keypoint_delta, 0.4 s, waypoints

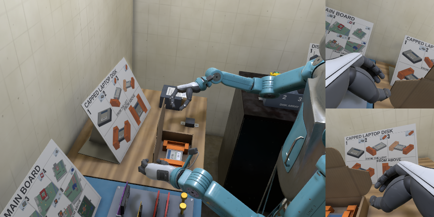R 121 788 1088, -31 62 -72, -92 -1 40, 20, tips 16 29 123, 21 63 124, 4 65 124. L 19 778 735, -15 50 85, 98 0 17, 26, tips 15 -26 124, 21 -67 125, 4 -67 125. Base. Camera 939, 4 59 80, 100 -7 0

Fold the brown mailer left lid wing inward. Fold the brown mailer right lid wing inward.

R456504515487472482481472490t500498501i500502501m500501500 L500500500496500499504500501t500500500i500500500m500500500 B500500500
